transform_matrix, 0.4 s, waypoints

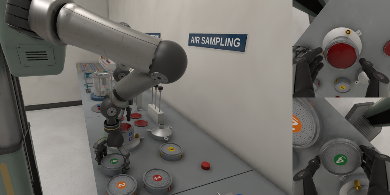R 266 -169 31, 1 -1 -100, -70 72 -1, 102, tips 0 -62 145, 23 53 147, 0 58 147, -23 54 147. L 346 -1 116, -1 -1 -100, 73 69 -2, 97, tips 0 58 145, 23 -56 146, 0 -57 147, -23 -56 147. Base. Camera 152 -817 527, 34 88 -32, 93 -36 2
right matrix: -0.719 -0.695 0.009 0.266 -0.695 0.719 -0.006 -0.169 -0.002 -0.010 -1.000 0.031; gripper: 0.102; thumb: 0.000 -0.062 0.145; index: 0.023 0.053 0.147; middle: 0.000 0.058 0.147; ring: -0.023 0.054 0.147
left matrix: -0.687 0.727 -0.015 0.346 0.727 0.687 -0.010 -0.001 0.003 -0.017 -1.000 0.116; gripper: 0.097; thumb: 0.000 0.058 0.145; index: 0.023 -0.056 0.146; middle: 0.000 -0.057 0.147; ring: -0.023 -0.056 0.147
base: 0.000 0.000 0.000

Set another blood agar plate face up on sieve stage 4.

right matrix: -0.719 -0.695 0.009 0.297 -0.695 0.719 -0.007 -0.139 -0.002 -0.011 -1.000 0.102; gripper: 0.087; thumb: 0.000 -0.037 0.147; index: 0.023 0.039 0.147; middle: 0.000 0.043 0.148; ring: -0.023 0.040 0.147
left matrix: -0.687 0.727 -0.015 0.353 0.727 0.687 -0.009 0.042 0.004 -0.017 -1.000 0.143; gripper: 0.101; thumb: 0.000 0.060 0.144; index: 0.023 -0.058 0.146; middle: 0.000 -0.059 0.147; ring: -0.023 -0.058 0.146
